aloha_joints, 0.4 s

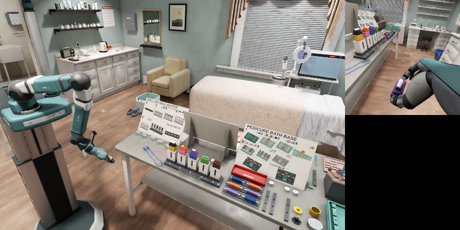R joints -35 72 129 -69 49, 374 264 124, 1 56 -83, 100 -3 -2, 25, tips 15 20 124, 15 74 125, 6 45 63. Torso joints 904. Base. Camera 1308 -232 958, -58 67 -46, 75 66 1
[-0.613, 1.262, 2.245, -1.201, 0.855, 0.26, 0.015, 0.020, 0.124, 0.015, 0.074, 0.125, 0.006, 0.045, 0.063, 0.904, 0.000, 0.000, 0.000]

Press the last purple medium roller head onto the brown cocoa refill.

[-0.608, 1.262, 2.242, -1.196, 0.852, 0.10, 0.017, 0.045, 0.117, 0.018, 0.048, 0.118, 0.006, 0.045, 0.063, 0.904, 0.011, 0.000, 0.029]
